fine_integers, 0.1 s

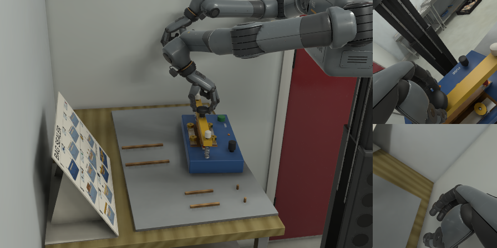R 559 -401 282, 0 0 -100, 100 -1 0, 34, tips 16 22 124, 26 72 125, 6 72 125, -13 40 67. L 463 -75 170, 1 -1 -100, 99 -11 1, 33, tips 17 -21 124, 26 -70 125, 6 -70 125, -14 -42 56. Base. Camera 591 1430 840, -4 -90 -44, -100 3 3
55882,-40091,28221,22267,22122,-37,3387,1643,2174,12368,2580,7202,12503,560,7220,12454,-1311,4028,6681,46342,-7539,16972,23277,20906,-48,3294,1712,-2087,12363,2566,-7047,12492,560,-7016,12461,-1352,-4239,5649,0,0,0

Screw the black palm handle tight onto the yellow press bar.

55959,-40102,28203,22270,22132,-35,3422,1636,2186,12368,2540,7280,12501,560,7273,12451,-1312,4028,6692,46389,-7508,16762,27581,14912,100,1801,1831,-3964,11964,2471,-5994,12264,560,-6172,12161,-1341,-4243,5640,-3,0,-5
